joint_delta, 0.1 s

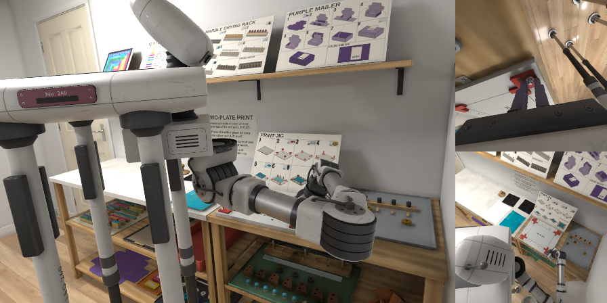R joints 54 86 -93 133 -74 75 -56, 516 147 842, -29 32 -90, -74 -68 0, 14. Torso joints 592. Base. Camera 238 -739 1326, 5 97 -23, 99 -7 -7

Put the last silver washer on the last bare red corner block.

R500500500500500500500511 B500500500
